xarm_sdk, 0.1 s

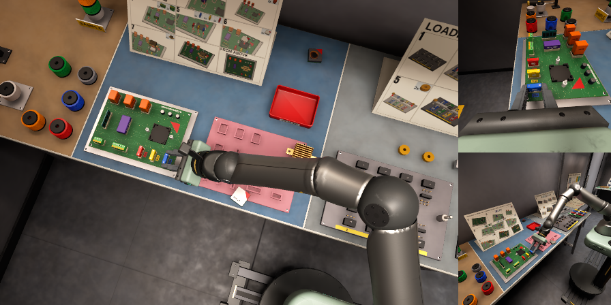R 347 631 42, -2 79 -61, 100 2 0, 28. Base. Camera 174 403 1048, 23 7 -97, 31 -95 0
arm.set_servo_cartesian([346.6, 630.7, 41.5, 179.8, -52.4, 91.5])
arm.set_gripper_position(218)
base.move(0.0, 0.0, 0.0)

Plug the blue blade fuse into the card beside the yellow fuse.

arm.set_servo_cartesian([346.7, 630.5, 32.7, 180.2, -51.2, 91.2])
arm.set_gripper_position(140)
base.move(0.0, 0.2, 0.0)
